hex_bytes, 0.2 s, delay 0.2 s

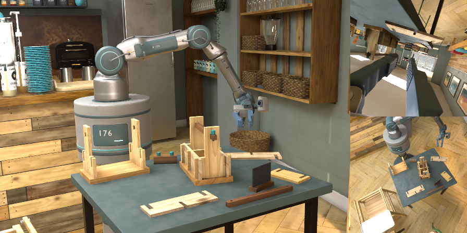R 298 370 1683, -10 24 -97, 99 -1 -10, 26. Base. Camera 481, -1 19 98, 100 3 0

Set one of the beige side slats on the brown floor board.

7F87F57FF800800800B717DC882800
